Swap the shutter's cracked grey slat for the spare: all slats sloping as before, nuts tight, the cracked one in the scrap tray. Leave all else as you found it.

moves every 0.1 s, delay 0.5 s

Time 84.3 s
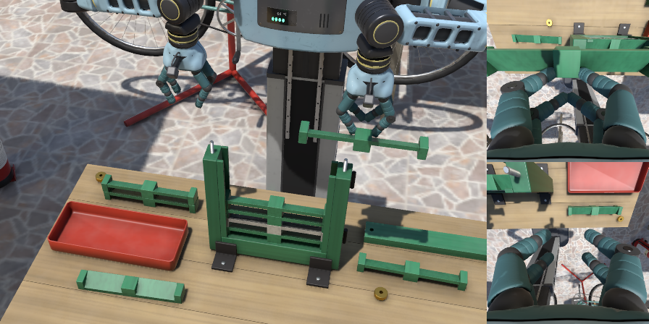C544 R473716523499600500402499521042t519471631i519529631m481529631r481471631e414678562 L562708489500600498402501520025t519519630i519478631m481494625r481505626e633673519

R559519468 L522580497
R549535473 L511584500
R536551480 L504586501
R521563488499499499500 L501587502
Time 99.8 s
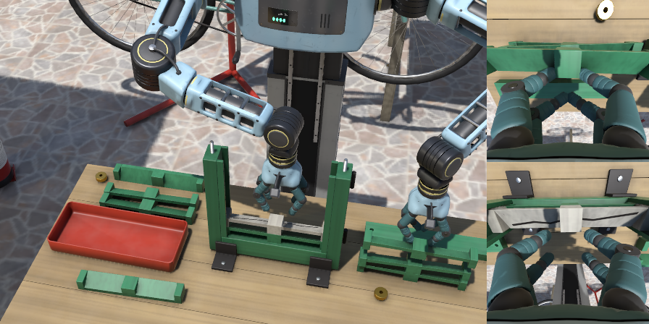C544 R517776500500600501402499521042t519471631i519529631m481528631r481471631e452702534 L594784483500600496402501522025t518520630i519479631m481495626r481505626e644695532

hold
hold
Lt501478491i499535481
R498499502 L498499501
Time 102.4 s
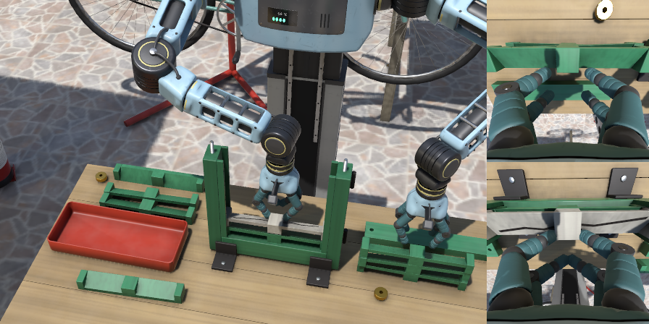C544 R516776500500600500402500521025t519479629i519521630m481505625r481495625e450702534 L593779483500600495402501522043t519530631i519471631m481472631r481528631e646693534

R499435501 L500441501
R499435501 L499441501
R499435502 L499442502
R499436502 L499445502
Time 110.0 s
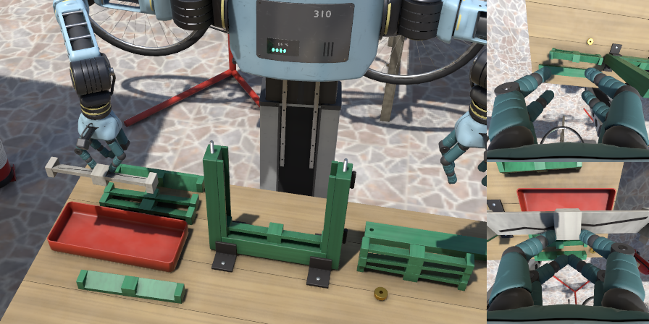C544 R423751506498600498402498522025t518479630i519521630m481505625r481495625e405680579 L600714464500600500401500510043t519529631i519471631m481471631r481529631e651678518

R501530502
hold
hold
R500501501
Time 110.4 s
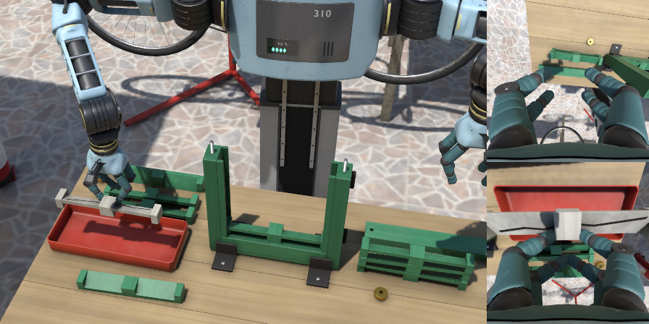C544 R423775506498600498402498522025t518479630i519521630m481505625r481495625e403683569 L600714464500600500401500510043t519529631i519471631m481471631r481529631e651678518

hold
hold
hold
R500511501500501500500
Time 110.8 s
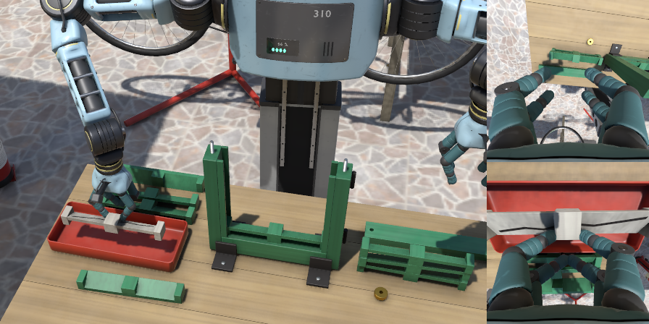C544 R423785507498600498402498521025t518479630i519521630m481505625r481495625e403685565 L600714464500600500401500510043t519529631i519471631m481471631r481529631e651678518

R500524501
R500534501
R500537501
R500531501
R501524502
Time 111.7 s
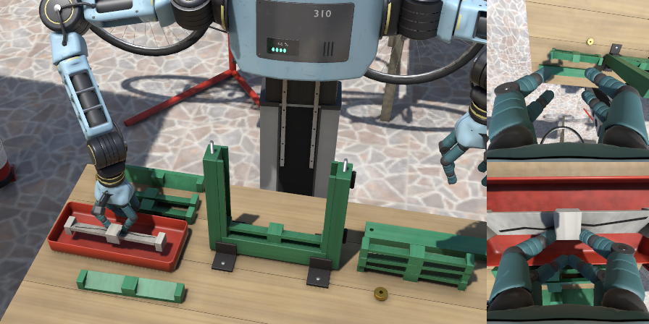C544 R423797506498600498403498522025t518479630i519521630m481505625r481495625e403689559 L600714464500600500401500510043t519529631i519471631m481471631r481529631e651678518

hold
R500499501t500511497i500481493m500492496r500508496
R500498501t500501500i500501500m500499500r500499500
Rt500498500i500502500m500502500r500498500
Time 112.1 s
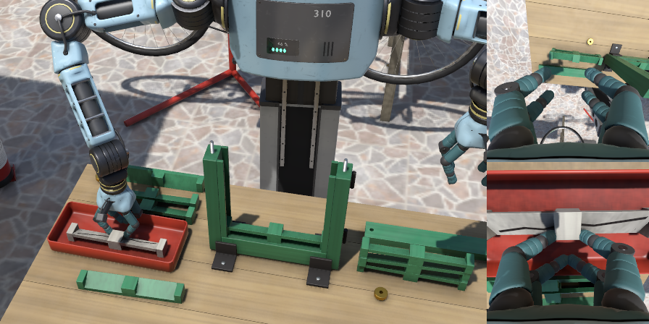C544 R423800507498600498403498522025t519479630i519521630m481505625r481495625e403690557 L600714464500600500401500510043t519529631i519471631m481471631r481529631e651678518

Rt500496500i500504500m500504500r500496500
Rt500492500i500506500m500514502r500487502
Rt500492501i500506500m500517504r500484504
R500498500t500497501i500503500m500516504r500485504
R500495500m500511503r500489503
R500482500m500507502r500493502
R501467500500503500500
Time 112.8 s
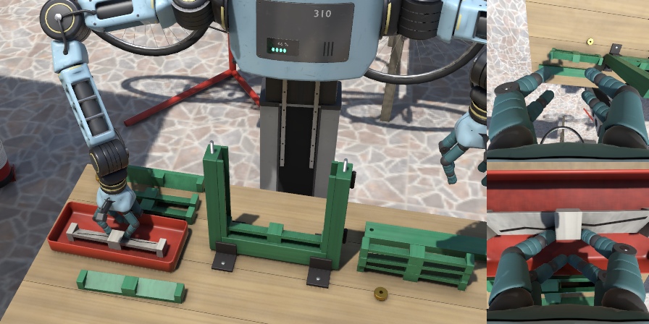C544 R423800507498600498403498522033t519476630i519525631m481508626r481491626e403690557 L600714464500600500401500510043t519529631i519471631m481471631r481529631e651678518

R501457497500518500500
R502455492500536499500
R503460484500552499500m500501500r500499500
R505466476500563499500
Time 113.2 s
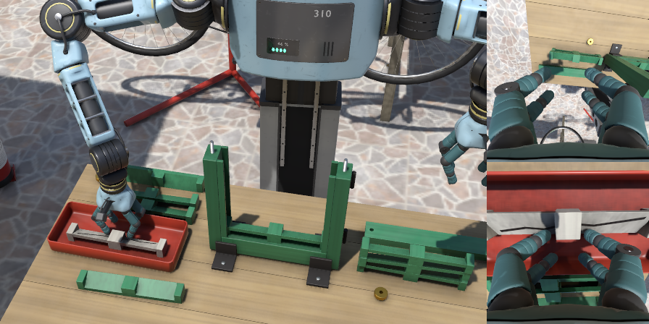C544 R423799507498600498403498522041t518471631i519529631m481526630r481474630e403689558 L600714464500600500401500510043t519529631i519471631m481471631r481529631e651678518

R506475469501568499500 L500500500
R507483464501570499500
R507490461500570499500
R508495460500570500500e503508463
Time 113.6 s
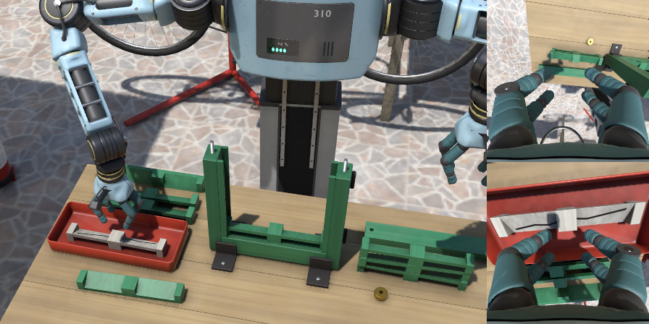C544 R424787505497600498409499542041t518471631i519529631m481528631r481472631e403685563 L600714464500600500401500510043t519529631i519471631m481471631r481529631e651678518

R508497459499570500500
R508498459499570500500
R508499459499571500500
R508499459499571500500
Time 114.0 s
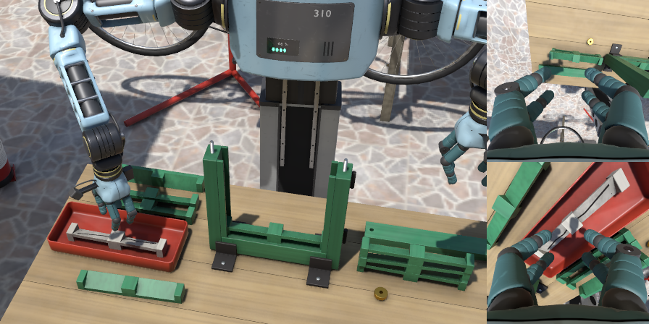C544 R425779495498600500460499592041t518471631i519529631m481529631r481471631e403687556 L600714464500600500401500510043t519529631i519471631m481471631r481529631e651678518

R507500459499571500500
R508501460499570500500e514507463
R507504460499570500500
R507509463499568501500
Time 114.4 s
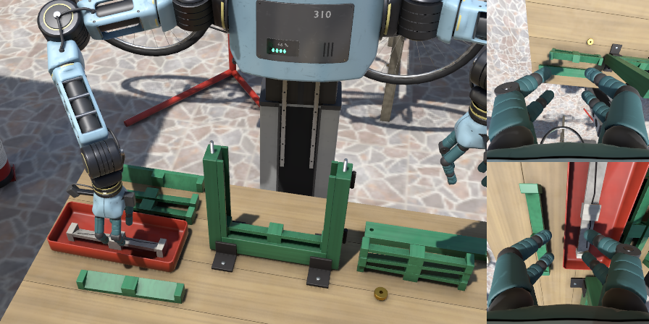C544 R428779482499600501533499594041t518471631i519529631m481529631r481471631e405690545 L600714464500600500401500510043t519529631i519471631m481471631r481529631e651679518

R506517471499556501500
R505522480499540501500
R503518490499523500500
R501511496
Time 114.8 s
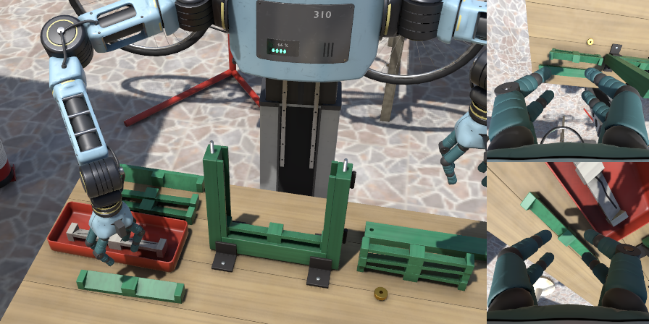C544 R430779469500600502589499545041t518471631i519529631m481529631r481471631e409692534 L600714464500600500401500510043t519529631i519471631m481471631r481529631e651679518

hold
hold
hold
hold
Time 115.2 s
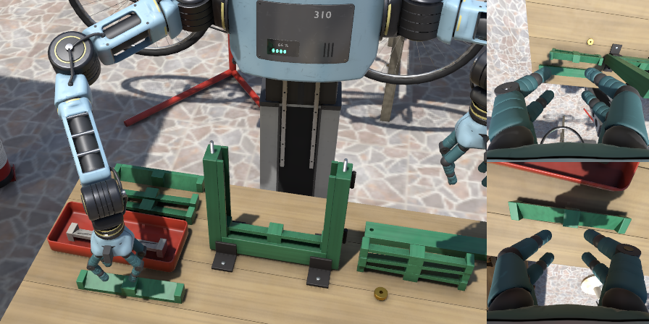C544 R432784460500600501599500489041t518471631i519529631m481529631r481471631e414696526 L600714463500600500401500510043t519529631i519471631m481471631r481529631e651679518

R501511500499500501500
R501523499
R501534499
R501537500499500500500
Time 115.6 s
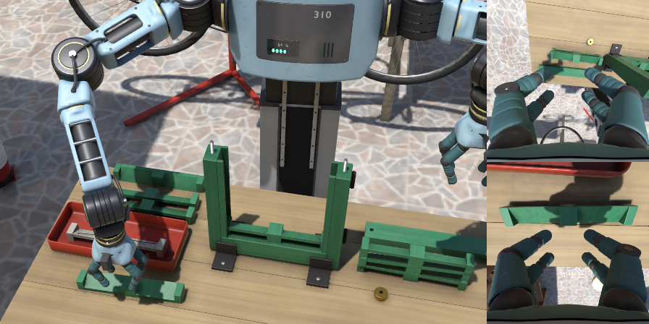C544 R432786459500600501599500483041t518471631i519529631m481529631r481471631e414697526 L600714464500600500401500510043t519529631i519471631m481471631r481529631e651679518

R501532501
R501524501
hold
R500506501
hold
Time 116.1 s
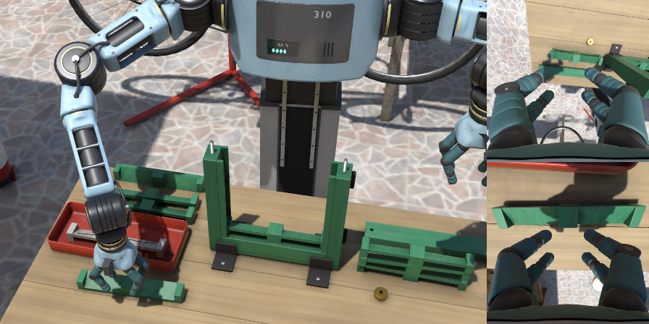C544 R432793459500600500599500483041t518471631i519529631m481529631r481471631e417701523 L600714464500600500401500510043t519529631i519471631m481471631r481529631e651679518

hold
hold
Rt500506500i500495500m500494500r500506500
R499500501t500512500i500488500m500488500r500512500
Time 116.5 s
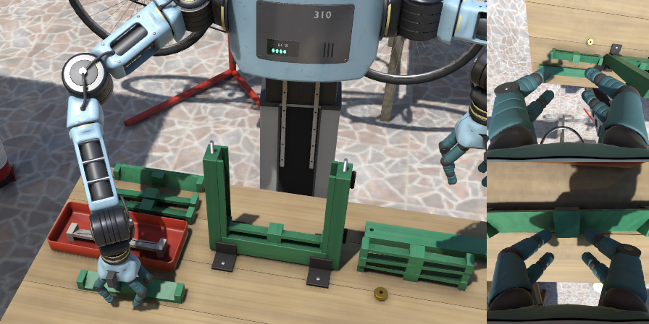C544 R432801459500600500599500483041t518471631i519529631m481529631r481471631e419704522 L600714464500600500401500510043t519529631i519471631m481471631r481529631e651679518

Rt500502499i500496499m500496499r500504499
Rt500508497i500486496m500486496r500514496
Rt500516493i500474489m500476489r500524489
Rt500522491i500468485m500470485r500530485
Rm500479488r500521488
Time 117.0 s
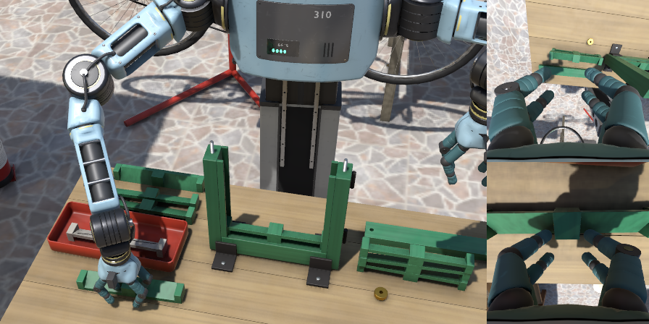C544 R432801459500600500599500483031t518477631i519525631m481524631r481476631e419704522 L600714464500600500401500510043t519529631i519471631m481471631r481529631e651679518

R500498501t500523491i500467484m500484492r500516492
R500495502
R500482501
R500465501
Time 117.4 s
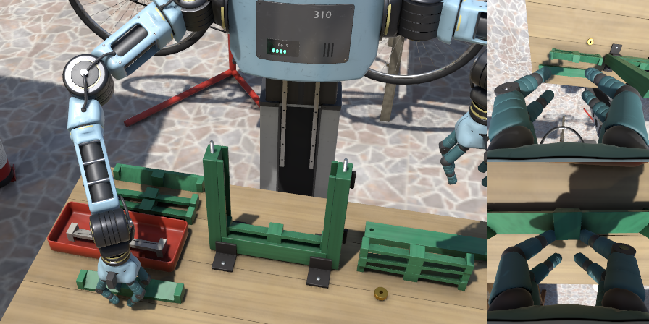C544 R432801459500600500599500483026t518479630i519521630m481506625r481494625e419704522 L600714464500600500401500510043t519529631i519471631m481471631r481529631e651679518

R500445501
R501430501
R500420501
R500415501e486469514
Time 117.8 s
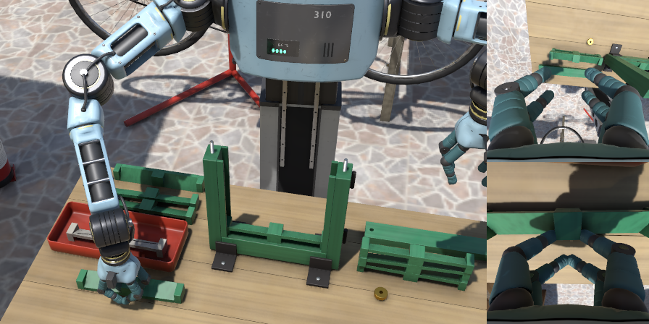C544 R432801459500600499598500483025t518480630i519521630m481505626r481495625e418703523 L600714464500600500401500510043t519529631i519471631m481471631r481529631e651679518

R500414501e489468511
R500413501i500466483m500484490r500516490e492472509
R501413502e494476508
R502413502e496478505 L499499502
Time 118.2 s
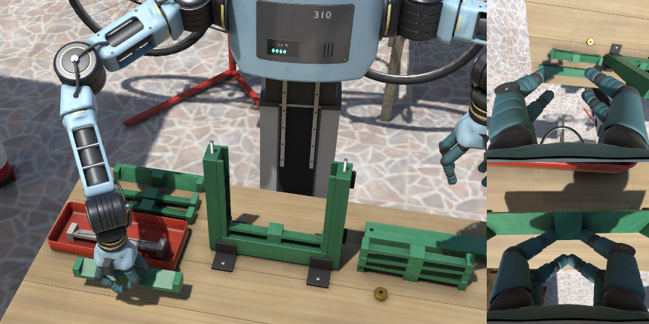C544 R432784459500600499598500483025t518480630i519522630m481505626r481495626e413695527 L600714464500600500401500510043t519529631i519471631m481471631r481529631e651679518

R508414503e500477500
R515417504501499500500
R529423505501495500500
R541432507501488500500
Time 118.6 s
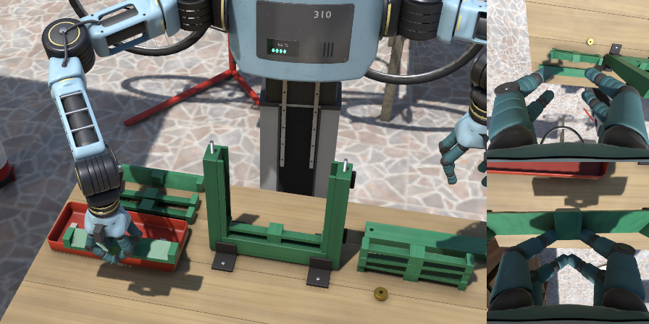C544 R432758459500600499599500483025t518480630i519522630m481505626r481495626e409686532 L600714464500600500401500510043t519529631i519471631m481471631r481529631e651678518

R550447508501471500500
R555461509501453500500
R558475509501439500500
R559484510500432500500e515492477
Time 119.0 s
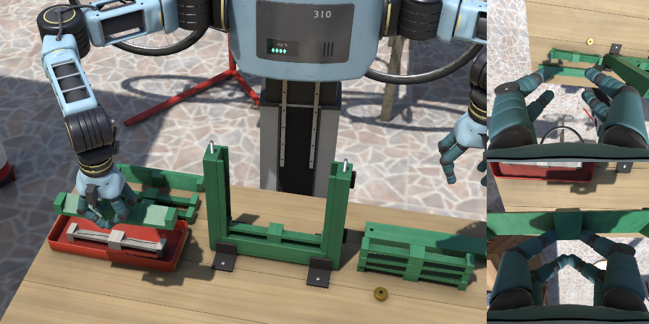C544 R435732459500600499599500483025t518480630i519522630m481505626r481495626e409679532 L600714464500600500401500510043t519529631i519471631m481471631r481529631e651678518

R560491510500430500500e517494475
R561495510500430500500e520494473
R562496510501430499500
R562497510501429499500
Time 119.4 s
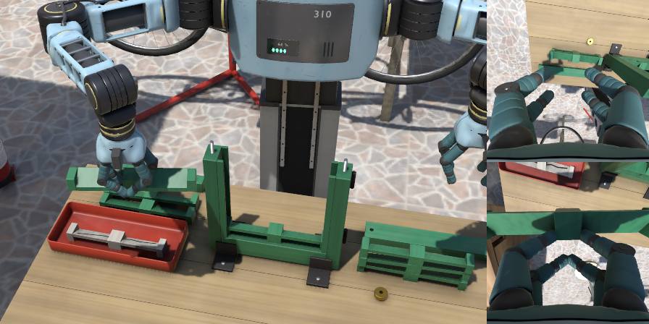C544 R450716461500600499599501515025t518480630i519522630m481505626r481495626e412675526 L600714464500600500401500510043t519529631i519471631m481471631r481529631e651678518

R562498510500429499500
R561498510500429499500
R561498510500429499500
R561498510500429500500
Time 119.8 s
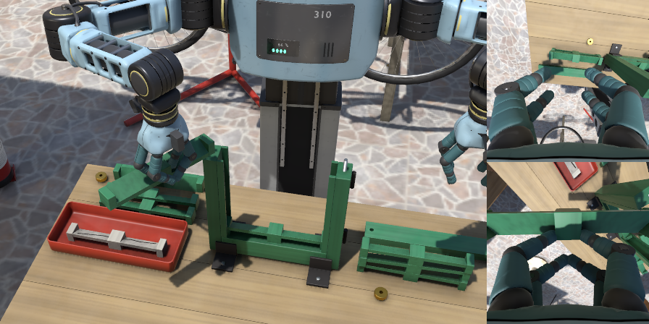C544 R468713464499600499562501579025t518480630i519522630m481505626r481495626e418673518 L600714464500600500401500510043t519529631i519471631m481471631r481529631e651678518

R561498510500429499500t500521492i500465482 L499499501
R560498510500430499500
R558498510500433499500
R554498510500437499500
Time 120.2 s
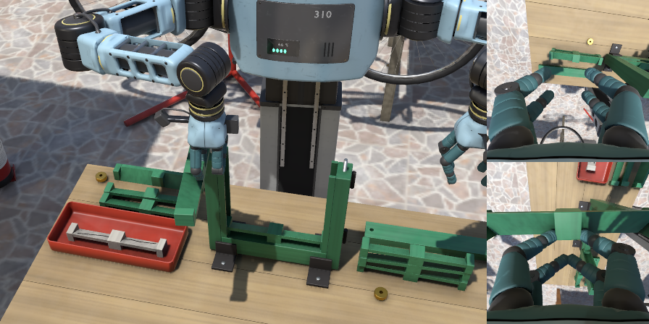C544 R488712467500600500490500600025t518480630i519522630m481505626r481495626e428673508 L600714464500600500401500510043t519529631i519471631m481471631r481529631e651678518

R543498508500449499500
R531498506499462499500
R517499504499478499500
R508499503
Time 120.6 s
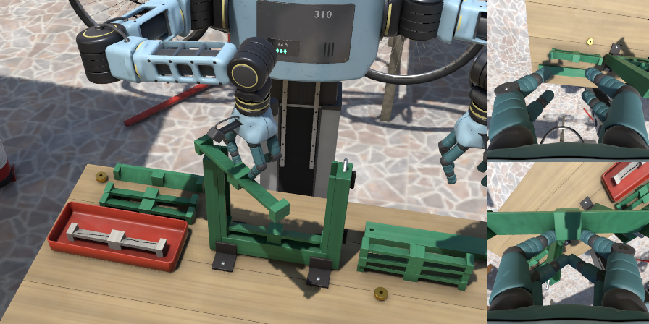C544 R507712469500600501424500565025t518480630i519521630m481505626r481495626e441673500 L600714464500600500401500510043t519529631i519471631m481471631r481529631e651678518

hold
hold
hold
R499499501500500500500
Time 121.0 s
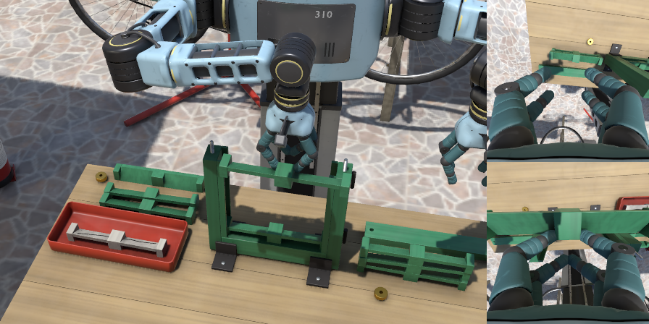C544 R521711472500600501401500517025t518480630i519521630m481505626r481495626e450673496 L600714464500600500401500510043t519529631i519471631m481471631r481529631e651678518

hold
hold
hold
hold
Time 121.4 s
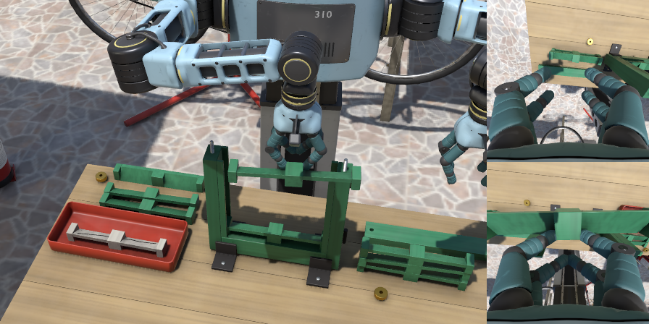C544 R522711472500600501401500511025t518480630i519521630m481505626r481495626e451673495 L600714464500600500401500510043t519529631i519471631m481471631r481529631e651678518

R498500502 L498499502
R497500502 L497499502
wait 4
B499500499
B490500494
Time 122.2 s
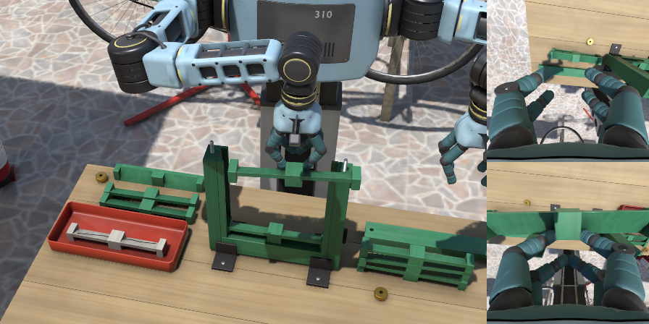C544 R522711472500600501401500511025t518480630i519521630m481505626r481495626e451673496 L600714464500600500401500510043t519529631i519471631m481471631r481529631e650678518

B475501485
B460502476
B452502470
B451502471
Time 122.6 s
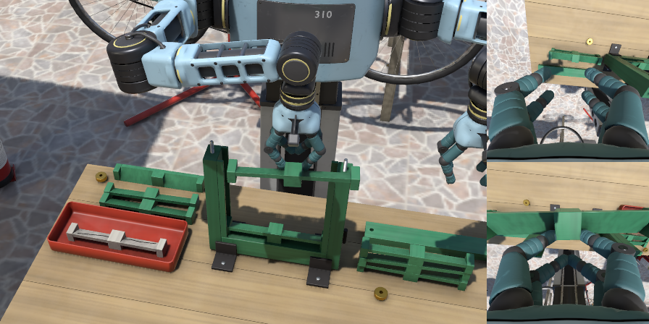C544 R521711472500600501401500511025t518480630i519521630m481505626r481495626e450673496 L600714464500600500401500510043t519529631i519471631m481471631r481529631e650678518

B460502476
B476501485
hold
hold
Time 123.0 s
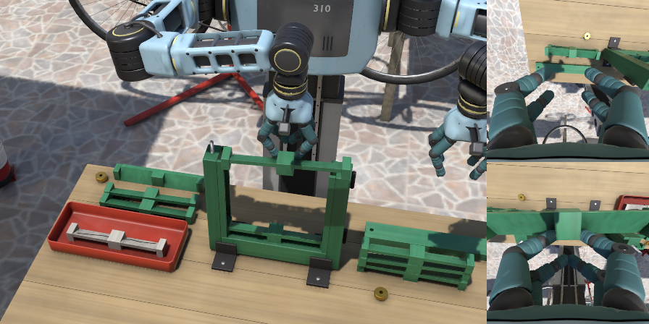C544 R517711491500600500402500518025t518480630i519521630m481505626r481495626e448673515 L594713477500600499402500518043t519529631i519471631m481471631r481529631e649678526

hold
hold
hold
hold
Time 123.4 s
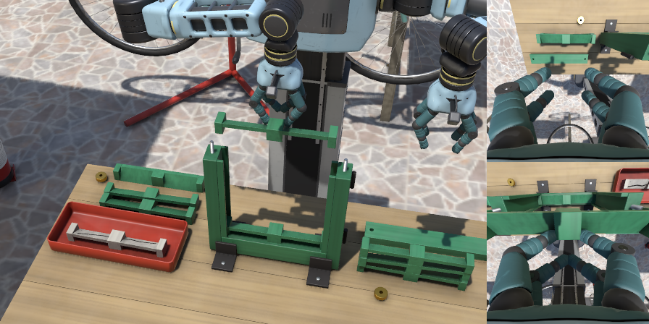C544 R515711501500600500402500522025t518480630i519521630m481505626r481495626e447673531 L592713485500600499402500521043t519529631i519471631m481471631r481529631e648678531

hold
hold
hold
hold
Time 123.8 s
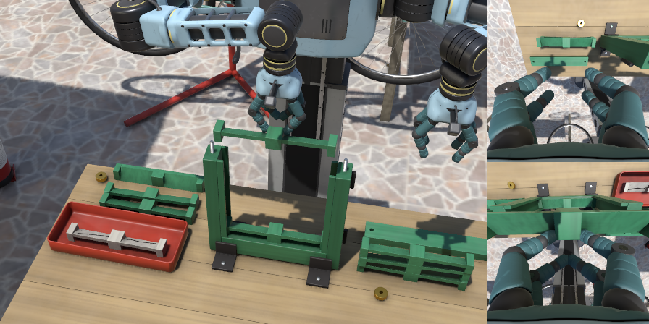C544 R515711499500600501402500522025t518480630i519521630m481505626r481495626e447673530 L592714482500600500402500521043t519529631i519471631m481471631r481529631e648678530

hold
hold
hold
R499499501
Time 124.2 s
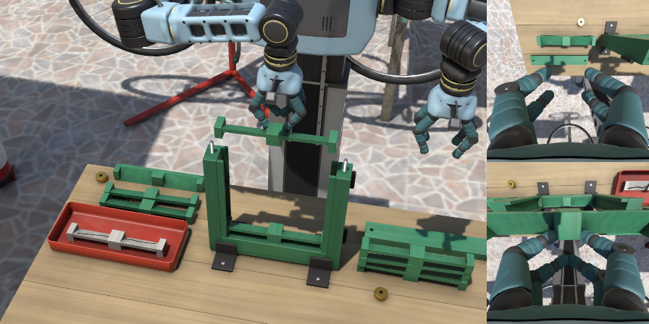C544 R515711499500600501402500522025t518480630i519521630m481505626r481495626e447673531 L592714482500600500402500521043t519529631i519471631m481471631r481529631e648678530

R500502501 L500506501
R501505502499500501500 L501520503
R502510504498499501500 L503538504
R502515504498499502500 L503556504
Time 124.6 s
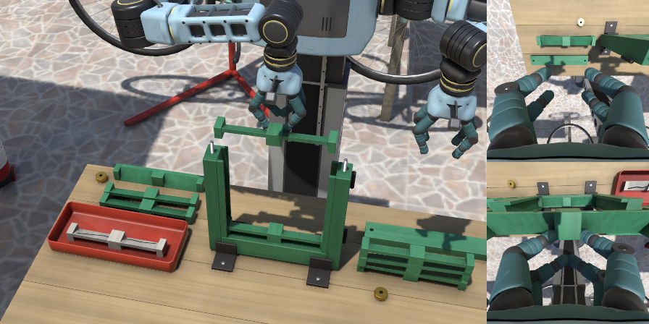C544 R515711499500600501402500522025t518480630i519521630m481505626r481495626e447673531 L592714483500600500402500521043t519529631i519471631m481471631r481529631e648678531

R502518504498499501500 L503569504
R502520503 L501577503
R501519502 L500580502
R500517502 L499581503
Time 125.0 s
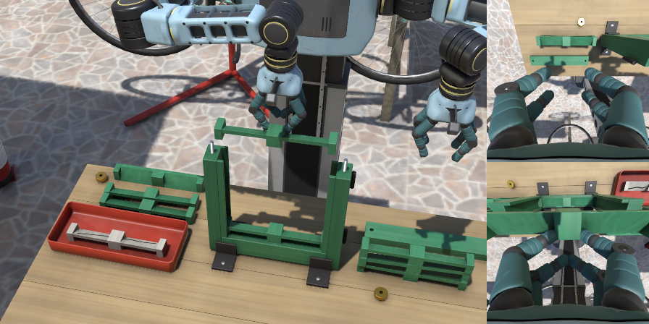C544 R515713499500600500402500522025t518480630i519521630m481505626r481495626e447674530 L592719483500600500402500521043t519529631i519471631m481471631r481529631e649679532

R499514502 L499577503
R499511502 L500569503
R499508502 L500557502
R499507501 L500542502499499500500e494507492
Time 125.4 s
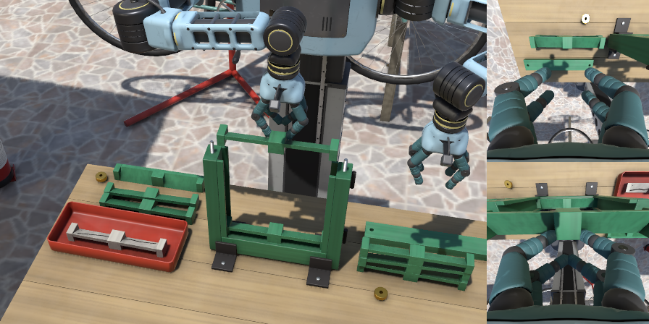C544 R516719500499600498402499521025t518480630i519521630m481505626r481495626e447676530 L593741483500600500402500521043t519529631i519471631m481471631r481529631e650684534

R499505501 L499527502e495506494
Le497502496
hold
L500501501500500500500
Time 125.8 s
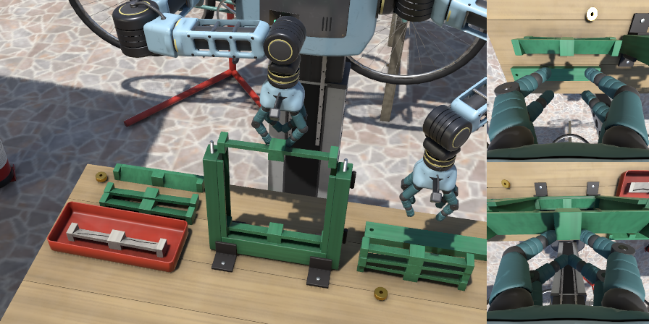C544 R516723500499600498402499521025t518480630i519521630m481505626r481495626e447678530 L593764483500600500402500521043t519529631i519471631m481471631r481529631e649689532

hold
hold
hold
hold
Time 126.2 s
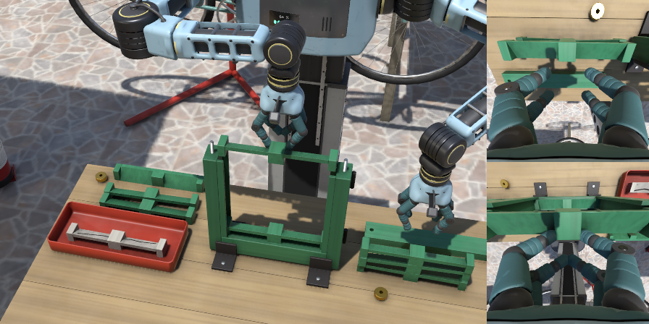C544 R516724500499600498402499521025t518480630i519521630m481505626r481495626e447679530 L593771484500600500402500520043t519529631i519471631m481471631r481529631e648690531

hold
L499499501
Rt500521493i500465481 L499499500
hold
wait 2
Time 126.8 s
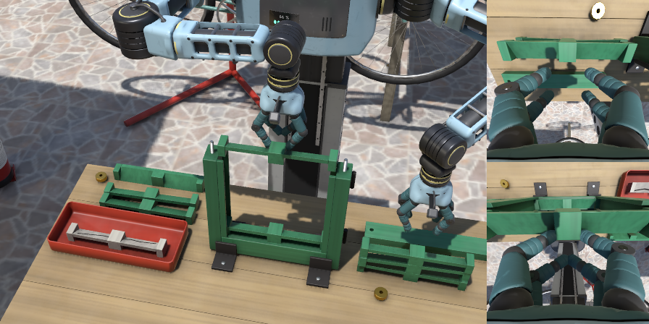C544 R516724500499600498402499521025t518480630i519521630m481505626r481495626e447679530 L593771483500600500402500521043t519529631i519471631m481471631r481529631e648690531

hold
R499500502499500499500
hold
R499503502499500498500
R499506502
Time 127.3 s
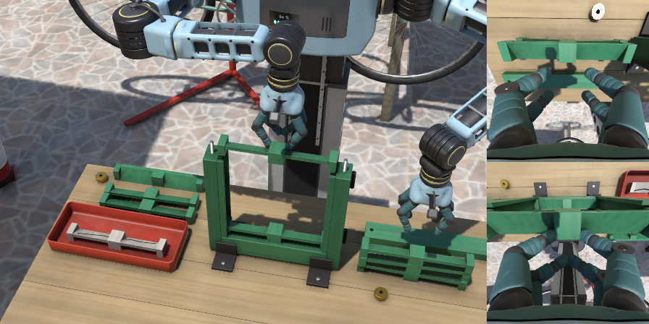C544 R516724500499600498402499521025t518479631i519521630m481505626r481495626e447679530 L593771483500600500402500520043t519529631i519471631m481471631r481529631e648690530

R499509501
R499511501
R499509501
hold
hold
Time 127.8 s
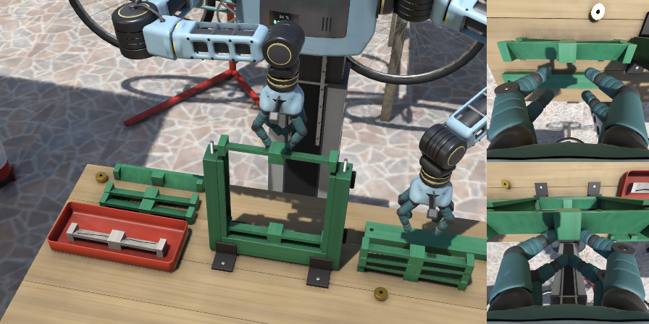C544 R516725500500600498402501521025t518479631i519521630m481505626r481495626e446679531 L593771483500600500402500520043t519529631i519471631m481471631r481529631e648690530

hold
hold
R500514502 L500511501
R500531501 L500524501500501500500
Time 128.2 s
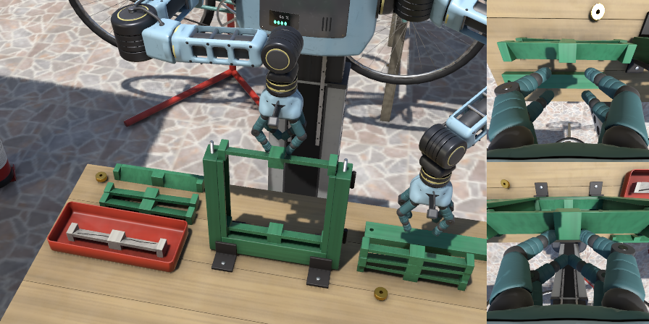C544 R516728500501600498402501521025t518479631i519521630m481505626r481495626e446681531 L593771483500600500402500520043t519529631i519471631m481471631r481529631e648690530

R500547501 L500534502
R499555501 L500537502
R499559501 L499531502
R499561502 L499523501499500500500
R499562502 L499514502
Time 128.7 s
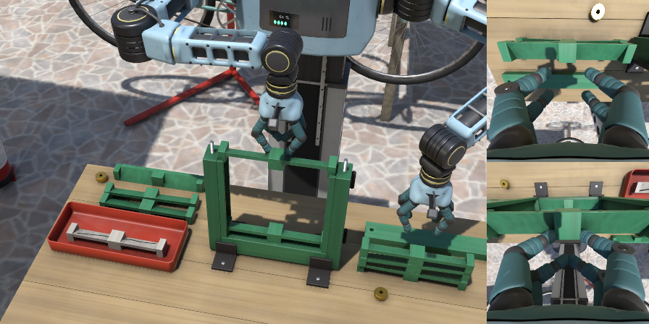C544 R516730500501600498402501521025t518479631i519521630m481505626r481495626e446683531 L593772483500600500402500520043t519529631i519471631m481471631r481529631e647691530

R499562502
R499561502 L500502501
R499558502
R499549502
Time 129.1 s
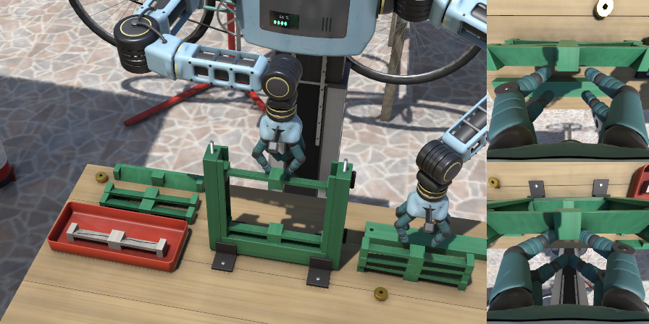C544 R516747500500600498402501521025t518479631i519521630m481505626r481495626e446691531 L593783483500600501402500521043t519529631i519471631m481471631r481529631e645695528

R499537502
R499522502
hold
hold
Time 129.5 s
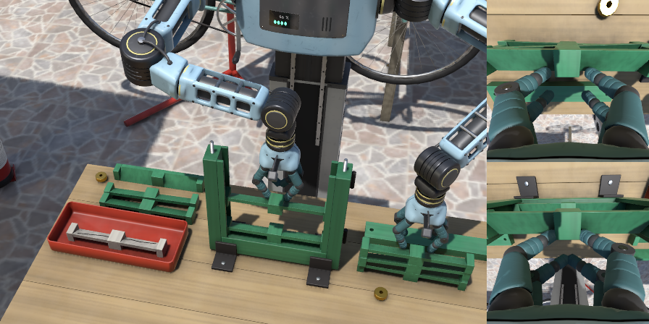C544 R516767500500600498402501521025t518479631i519521630m481505626r481495626e448699532 L593786483500600500402500521043t519529631i519471631m481471631r481529631e645695528

hold
hold
Rt500517494i500473487m500488493r500512493 Lt500495500i500506500m500506500r500494500
R500498501t500506498i500490497m500496498r500504498 Lt500489500i500512500m500511500r500489500
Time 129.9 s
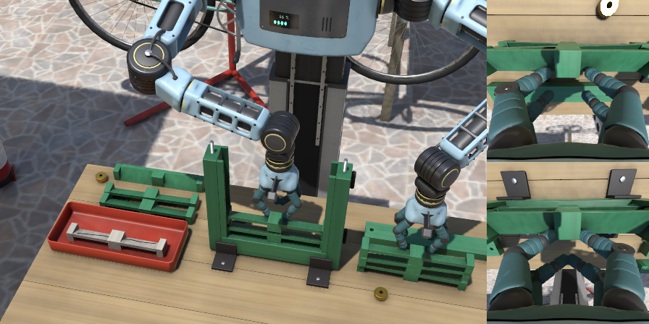C544 R516778500500600498402501521025t518479631i519521630m481505626r481495626e449704533 L593786483500600500402500521043t519529631i519471631m481471631r481529631e645695528

Rt500499500i500501500m500501500r500499500 Lt500489500
Rt500497500i500503500m500503500r500497500 Lt500495499i500508498m500509498r500491498
Rt500495500i500505500m500505500r500495500 Lt500489495i500520492m500518492r500482492
Rt500491500i500509500m500516503r500485503 Lt500481491i500532484m500528485r500473485
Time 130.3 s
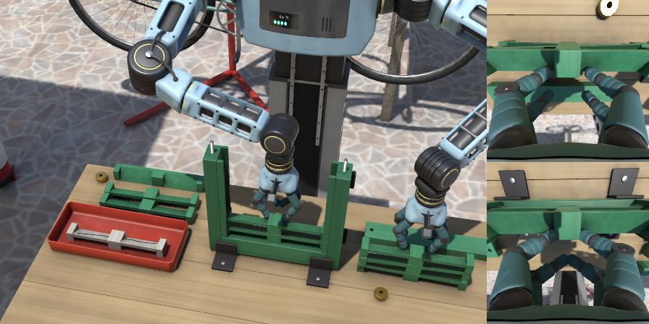C544 R516779500501600498402501521025t518479631i519521630m481505626r481495626e449704533 L593786483500600500402500521041t519528631i519472631m481472631r481528631e645695528

R499498501t500494500i500507500m500517504r500483504 Lt500479491i500532484m500525486r500475486
R499494501t500498500i500502500m500515504r500485504 Lt500477491i500534483m500518490r500482490
R499481501m500509502r500490502 Lr500483491
R499464501m500506501r500494501 L499495501
